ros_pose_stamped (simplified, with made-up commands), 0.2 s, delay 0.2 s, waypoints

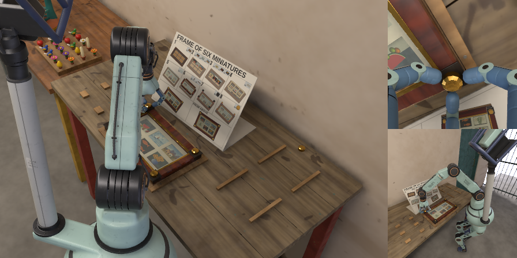R 504 155 42, 0 1 -100, 100 -10 0, 31, tips 0 -24 133, 20 12 133, -20 12 133. Base. Camera -608 -363 1075, 70 20 -69, 29 -96 1
pose: {position: {x: 0.5040, y: 0.1546, z: 0.0424}, orientation: {x: -0.740, y: -0.672, z: -0.003, w: 0.003}}
gripper: {position: 0.0309}
thumb: {thumb_x: 0.0000, thumb_y: -0.0235, thumb_z: 0.1326}
index: {index_x: 0.0203, index_y: 0.0116, index_z: 0.1328}
middle: {middle_x: -0.0202, middle_y: 0.0120, middle_z: 0.1325}
base: {forward: 0.0000, left: 0.0000, turn_left: 0.000}

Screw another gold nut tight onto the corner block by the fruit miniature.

pose: {position: {x: 0.5038, y: 0.1544, z: 0.0420}, orientation: {x: -0.379, y: -0.925, z: -0.004, w: 0.001}}
gripper: {position: 0.0308}
thumb: {thumb_x: 0.0000, thumb_y: -0.0234, thumb_z: 0.1322}
index: {index_x: 0.0205, index_y: 0.0118, index_z: 0.1329}
middle: {middle_x: -0.0203, middle_y: 0.0120, middle_z: 0.1326}
base: {forward: -0.0005, left: 0.0001, turn_left: 0.000}
